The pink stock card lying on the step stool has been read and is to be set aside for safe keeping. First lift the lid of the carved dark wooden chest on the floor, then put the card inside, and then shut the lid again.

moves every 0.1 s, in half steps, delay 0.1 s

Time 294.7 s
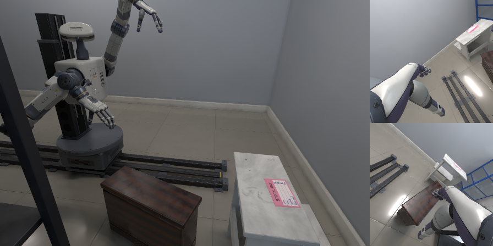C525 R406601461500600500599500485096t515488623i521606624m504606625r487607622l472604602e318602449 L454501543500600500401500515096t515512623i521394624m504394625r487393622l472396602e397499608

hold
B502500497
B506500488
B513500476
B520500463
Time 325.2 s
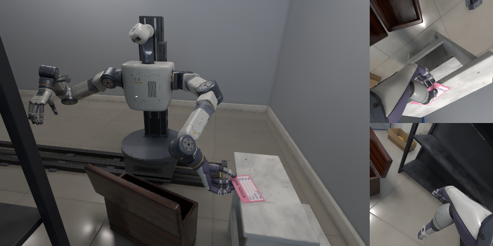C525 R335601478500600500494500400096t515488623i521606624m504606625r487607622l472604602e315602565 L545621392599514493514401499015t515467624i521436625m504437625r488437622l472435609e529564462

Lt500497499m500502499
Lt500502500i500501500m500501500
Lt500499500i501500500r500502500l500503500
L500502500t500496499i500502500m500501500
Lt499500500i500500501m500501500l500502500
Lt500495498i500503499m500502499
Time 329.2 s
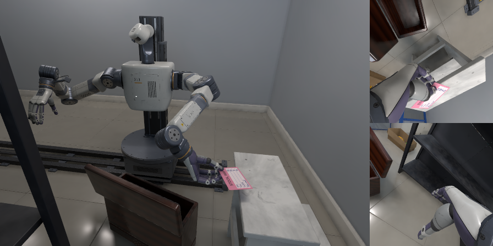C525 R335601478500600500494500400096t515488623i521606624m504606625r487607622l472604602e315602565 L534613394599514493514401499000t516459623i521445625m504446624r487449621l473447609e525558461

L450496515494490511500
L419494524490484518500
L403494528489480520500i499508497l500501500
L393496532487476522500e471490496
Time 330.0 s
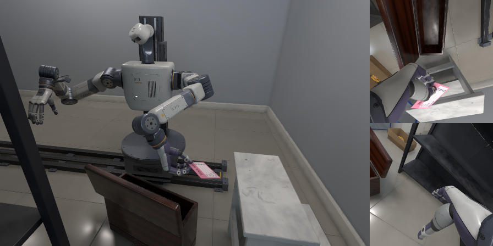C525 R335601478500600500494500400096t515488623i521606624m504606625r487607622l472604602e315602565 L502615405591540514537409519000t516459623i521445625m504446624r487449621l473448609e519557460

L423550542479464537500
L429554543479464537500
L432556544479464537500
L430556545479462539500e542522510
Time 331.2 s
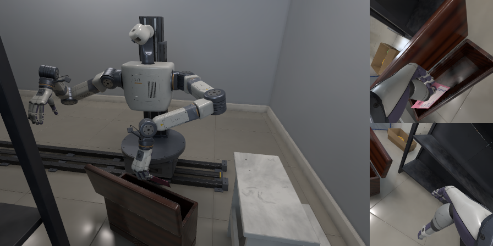C525 R335601478500600500494500400096t515488623i521606624m504606625r487607622l472604602e315602565 L459649431522593528549464580000t516459623i521445625m504446624r487449621l473448609e536575465

L493606507
L498610500498498500500t500491497
L502612500
L502612500
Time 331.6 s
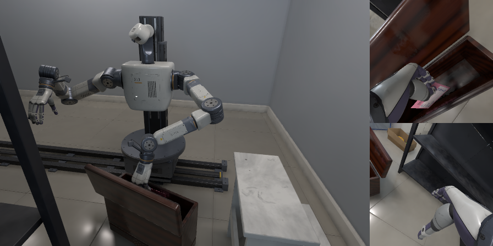C525 R335601478500600500494500400096t515488623i521606624m504606625r487607622l472604602e315602565 L456670433515595528546469583000t516459623i521445625m504446624r487449621l473448609e534586466

L502612500e471558508
L500610500e465556509
L500606498e463556511
L500592502
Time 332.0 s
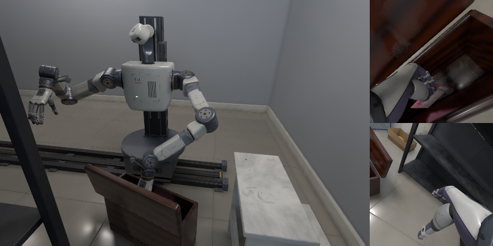C525 R335601478500600500494500400096t515488623i521606624m504606625r487607622l472604602e315602565 L456692433515595527546469583000t515459623i521446625m504446624r487449621l473448609e528598467

L500570500
L500552500
L500544498
L500534500
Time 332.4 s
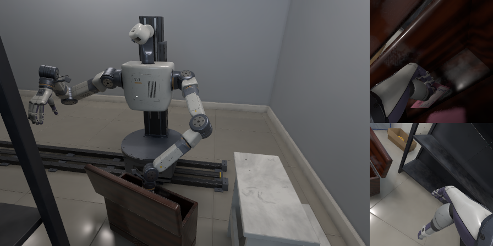C525 R335601478500600500494500400096t515488623i521606624m504606625r487607622l472604602e315602565 L456708433515595527546469583000t515459623i521446625m504446624r487449621l473448609e522607470

L500524500
L500512500
hold
hold
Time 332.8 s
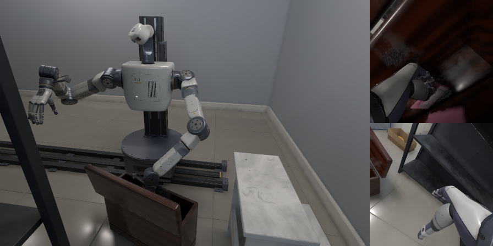C525 R335601478500600500494500400096t515488623i521606624m504606625r487607622l472604602e315602565 L456713433515595527546469583000t515459623i521446625m504446624r487449621l473448609e520611471

hold
Lt500495498i500504498m500501500
Lt500499500i500501500m500501500r500501500
L500498500t500502500i500498500m500498500r500498500l500498500
Lt500503500i500497500m500496500r500496500l500496500
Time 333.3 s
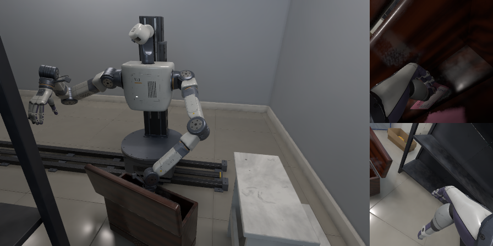C525 R335601478500600500494500400096t515488623i521606624m504606625r487607622l472604602e315602565 L456713433515595527546469583000t515460624i521444625m504446625r487449621l473447609e520611471

hold
L500498500
Lt500502500i500498500m500498500r500494500l500494500
Lt500503500l500494500
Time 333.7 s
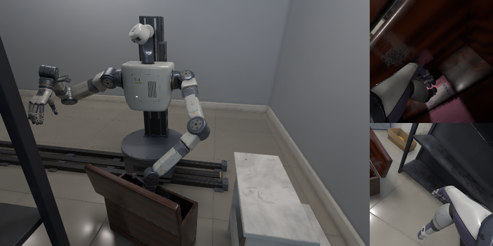C525 R335601478500600500494500400096t515488623i521606624m504606625r487607622l472604602e315602565 L456713433515595527546469583005t515462623i521442625m504442625r487445621l473444609e520610471

L500498500t500506501i500496501m500496501r500493500l500493500
L500494500l500495500
L500486500t500506501i500495501m500494501r500494500l500494500
L500478500i500496500m500496500
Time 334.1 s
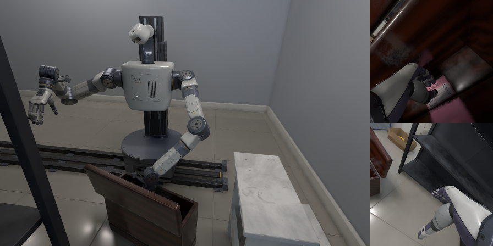C525 R335601478500600500494500400096t515488623i521606624m504606625r487607622l472604602e315602565 L456711433515595527546469583016t515468624i521438626m504438626r487437621l473435609e521610471

L502466498t500505500i500495500m500495500r500495500l500496500e513476490
L500456498e516468487
L500436500t500503500l500498500
L500412502
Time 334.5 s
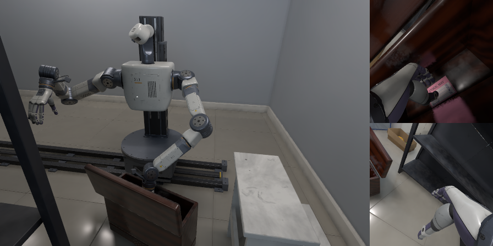C525 R335601478500600500494500400096t515488623i521606624m504606625r487607622l472604602e315602565 L456704433515595527546469583025t515473624i521433626m504433626r487433621l473431609e523606470

L500392500m500499500r500499500l499499500
L500386500t500501500e536432487
L500386500t500501500i500499500m500499500r500499500l500499500
L500386498l500499500
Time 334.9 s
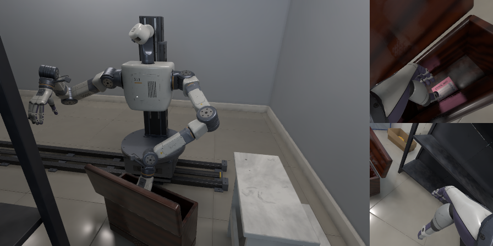C525 R335601478500600500494500400096t515488623i521606624m504606625r487607622l472604602e315602565 L456683433515595526546470583027t515474624i521433626m504432626r487432621l472430609e530595467

L500400500t500501500m500499500r500499500l500499500
L500416500e518452495
L498446500
L500474500
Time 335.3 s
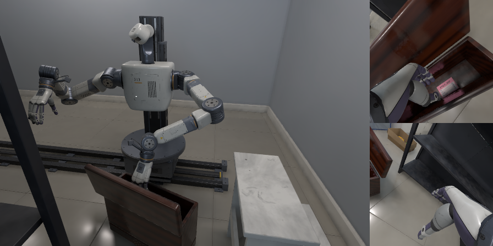C525 R335601478500600500494500400096t515488623i521606624m504606625r487607622l472604602e315602565 L456663433515595526546470583029t515475624i521432626m504431626r487431621l473429609e535582466

hold
hold
hold
L495478495496500503500
L492450489491500505500
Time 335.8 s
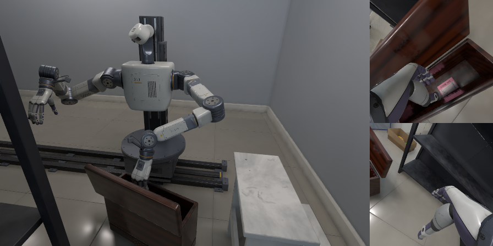C525 R335601478500600500494500400096t515488623i521606624m504606625r487607622l472604602e315602565 L456662433515595527546469583029t515475624i521432626m504431626r487431621l473429609e535582466

L487416482483500511500
L485402480479500511500e521454503
L484402476477500511500
L482414476479500511500t500502500i500498500m500498500r500498500l500498500
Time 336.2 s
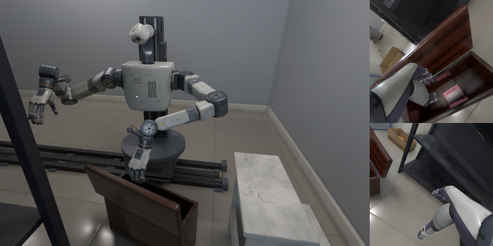C525 R335601478500600500494500400096t515488623i521606624m504606625r487607622l472604602e315602565 L453646429509598515548482586029t515475624i521432626m504431626r487431621l473429609e539576466

L480428473481500511500
L477440467481500511500t500505500i500495500m500496500r500496500l500495500
L474450459479500511500
L471460456478500513500t500505500i500495500m500496500r500496500l500496500
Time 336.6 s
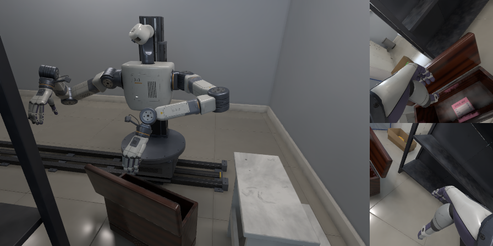C525 R335601478500600500494500400096t515488623i521606624m504606625r487607622l472604602e315602565 L449632422501600502549498587035t515478624i521428626m504428626r487427621l473425609e540571466

L471468454478500513500i500496499m500496499r500496500l500497500e489498496
L469478452479500511500t500504500i500496499m500496499r500496500l500496500
L469482452479500511500t501504500i500496500m500496500r500496500l500496500
L471490454481500511500t501504500i500496500m500496500r500496500l500496500
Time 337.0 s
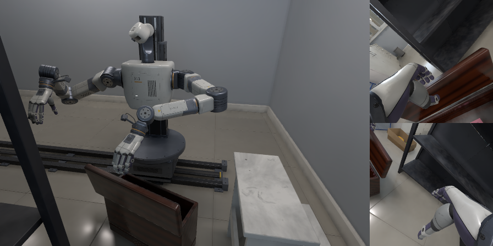C525 R335601478500600500494500400096t515488623i521606624m504606625r487607622l472604602e315601565 L442625412493599487548515586044t514483624i521423625m504423625r487423621l473421609e537570465

L478500463483500509500
L482514474487500506500t500501500i499500500m501500500r501500500l500500499
L492536489493500505500i500501500m500501500r500501500l500501500
L500550502t500499500i500500501m500499500r500502500l500502500
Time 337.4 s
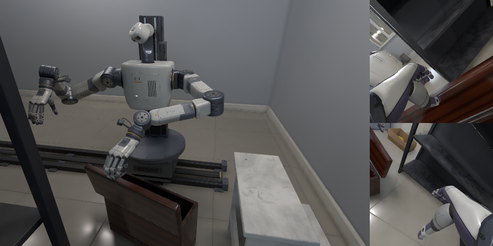C525 R335601478500600500494500400096t515488623i521606624m504606625r487607622l472604602e315601566 L437627405487596476547527584050t515486624i521421625m504421625r488420621l473419609e534576464

L508552515496500503500t500494500i500502500m500501500r500502500e516534510
L514544526492500503500t500496500i500504500m500504500r500503500l500503500e524536515
L524532539487500508500t500496500i500503499m500502500e540542524
L530520550481500511500t500499500i500503500m500503500r500503500l500503500e552546535
